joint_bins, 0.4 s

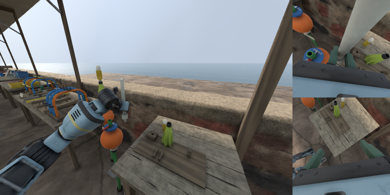R joints 13 134 33 90 -30 67 -42, 523 -290 492, 36 46 -81, 86 -50 10, 110. L joints 87 47 -32 102 -144 89 40, 659 387 297, 74 17 -65, 23 -97 1, 20. Torso joints 380. Base. Head 24 20. Camera 209 38 583, 86 38 -34, 41 -91 0

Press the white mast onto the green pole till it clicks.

128 128 128 128 128 128 128 255 122 146 140 146 135 139 136 2 128 128 128 128 128 128
